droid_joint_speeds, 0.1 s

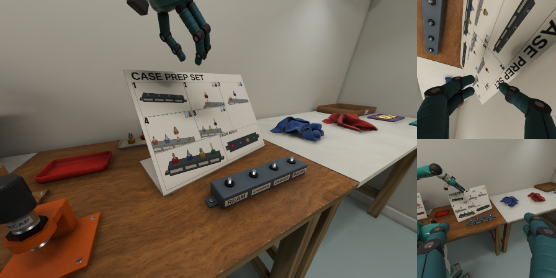R joints 33 60 52 138 -64 92 -72, 277 -248 430, 57 74 -35, 78 -62 -4, 126, tips 0 -75 146, 12 74 147, -12 74 147. L joints 85 98 -55 129 -100 81 149, 441 343 299, 58 14 -80, -10 99 10, 42, tips 0 30 145, 12 -29 146, -12 -29 146. Torso joints 486. Head 41 22. Camera 179 60 239, 70 60 -38, 65 -76 0

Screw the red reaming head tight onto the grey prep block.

[0.00, 0.00, 0.00, 0.00, 0.00, 0.00, 0.00, 0.00, 0.000, 0.000, 0.000, 0.000, 0.000, 0.000, 0.000, 0.000, 0.000, -0.16, 0.37, 0.03, -0.37, -0.09, -0.14, -0.24, 0.67, 0.000, 0.000, 0.000, 0.000, 0.000, 0.000, 0.000, 0.000, 0.000, 0.000, 0.00, 0.00]
